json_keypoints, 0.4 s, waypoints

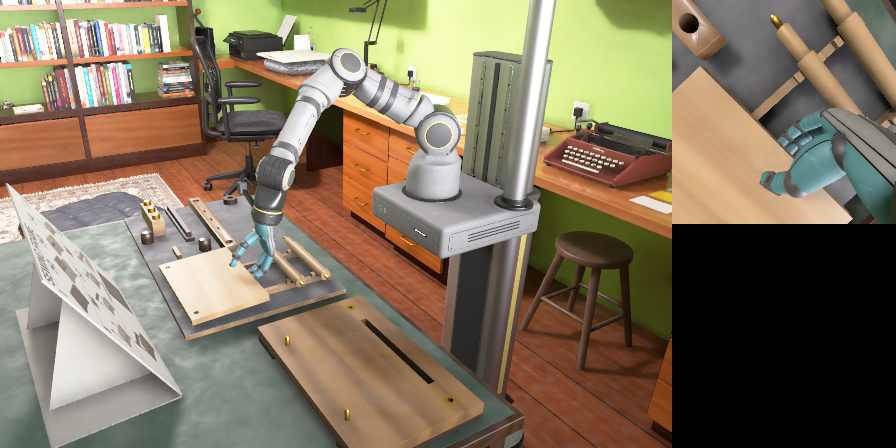R 579 24 49, 79 1 -61, -61 -1 -79, 31, tips 13 21 104, 18 64 105, 3 64 105. Base. Camera 900 1014 620, -44 -79 -42, -87 49 0
{"arm": {"points": [484.0, 22.7, 122.1, 594.7, 24.4, 69.2, 563.5, 23.8, 28.7], "thumb": [12.8, 20.6, 104.5], "index": [17.7, 64.2, 105.4], "middle": [3.4, 64.3, 105.1]}, "base": [0.0, 0.0, 0.000]}

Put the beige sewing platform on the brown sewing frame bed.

{"arm": {"points": [475.7, 21.9, 116.4, 589.7, 24.0, 72.5, 566.1, 23.7, 34.2], "thumb": [12.8, 25.7, 104.5], "index": [17.3, 63.0, 105.3], "middle": [3.4, 64.4, 106.1]}, "base": [0.2, -0.1, 0.000]}
